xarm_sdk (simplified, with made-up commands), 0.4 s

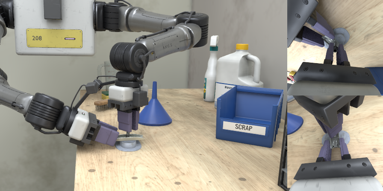R 565 219 27, -9 91 -39, 99 10 0, 27. L 560 262 53, 0 0 -100, -70 72 0, 13. Camera 1316 222 277, -98 10 -19, 10 99 2
right.set_servo_cartesian([564.8, 218.8, 27.0, 179.8, -66.9, 96.0])
right.set_gripper_position(240)
left.set_servo_cartesian([559.9, 261.9, 52.7, -179.8, 0.1, -135.8])
left.set_gripper_position(116)

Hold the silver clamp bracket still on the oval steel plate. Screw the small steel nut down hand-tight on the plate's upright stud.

right.set_servo_cartesian([563.8, 218.7, 26.4, 179.9, -66.9, 95.8])
right.set_gripper_position(196)
left.set_servo_cartesian([559.0, 261.3, 48.6, -180.0, -0.2, -193.0])
left.set_gripper_position(81)
